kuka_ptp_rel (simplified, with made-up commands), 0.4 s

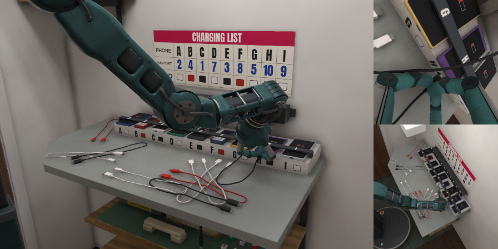R joints 12 34 61 34 -102 22, 631 -11 54, 54 18 -82, 69 -66 31, 6, tips 0 -14 139, -4 -2 130, -13 8 139. Torso joints 756. Base. Camera -127 -645 491, 57 76 -33, 79 -61 -3

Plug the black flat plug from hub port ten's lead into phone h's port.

PTP_REL {A1 -0.19, A2 0.73, A3 -1.09, A4 -0.02, A5 0.42, A6 -0.06}
GRIP(0.0)
